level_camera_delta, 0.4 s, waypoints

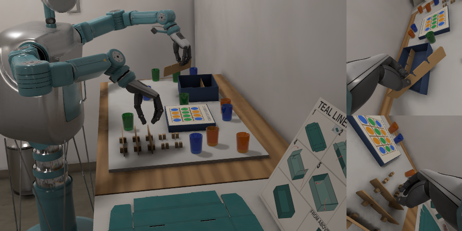R -98 512 1367, 4 96 -29, 99 0 14, 14, tips 15 32 125, 21 61 125, 4 61 125. L 23 472 1990, -4 100 2, -77 -4 63, 0, tips 15 -38 124, 21 -52 125, 4 -52 125. Base. Camera 613, -1 34 94, 100 3 0

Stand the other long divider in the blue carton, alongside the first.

R500500500500500500499t500500500i500500500m500499500 L544512447501442502501t501490496i499507497m500504498
